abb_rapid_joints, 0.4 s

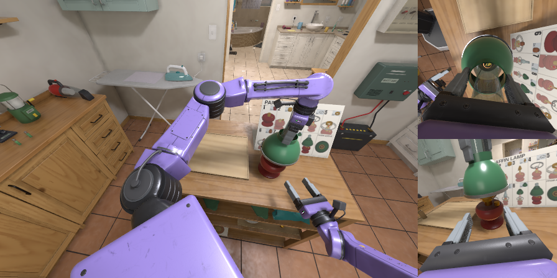R joints 104 5 31 91 129 -60 16, 546 104 140, 40 91 -8, 91 -40 0, 70. L joints 108 36 75 69 -38 -113 5, 610 247 264, -1 1 -100, 90 45 -1, 76. Torso joints 830. Base. Head 57 46. Camera 95 67 688, 38 58 -72, 83 -55 0
T_ROB_R: MoveAbsJ [103.6,4.6,30.8,90.9,129.3,-59.8,16.0], vmax, fine, tool0;
T_ROB_R: g_MoveTo 70.0;
T_ROB_L: MoveAbsJ [107.9,35.8,75.3,68.5,-38.1,-113.2,4.8], vmax, fine, tool0;
T_ROB_L: g_MoveTo 76.4;
Set_torso [830.4];
Set_base [0.0,0.0,0.0];
Set_head [56.6,45.9];

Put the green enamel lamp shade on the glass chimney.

T_ROB_R: MoveAbsJ [103.5,4.6,30.8,90.8,129.3,-59.7,16.1], vmax, fine, tool0;
T_ROB_L: MoveAbsJ [107.5,35.9,75.1,68.6,-38.7,-112.5,4.3], vmax, fine, tool0;
T_ROB_L: g_MoveTo 66.5;
